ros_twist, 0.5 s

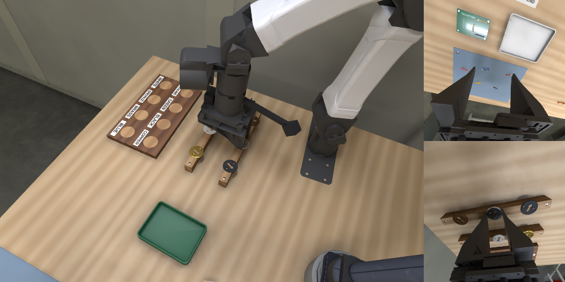R 236 -217 36, 1 0 -100, 8 100 0, 31. L 398 294 110, -6 -2 -100, -1 100 -2, 75. Camera 192 168 557, 17 -56 -81, -94 -35 5

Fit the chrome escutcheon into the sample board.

right_twist: {linear: {x: 0.087, y: -0.045, z: 0.056}, angular: {x: 0.00, y: -0.01, z: 0.01}}
right_gripper: {position: 0.030}
left_twist: {linear: {x: 0.000, y: 0.000, z: 0.000}, angular: {x: 0.00, y: 0.00, z: 0.00}}
left_gripper: {position: 0.075}
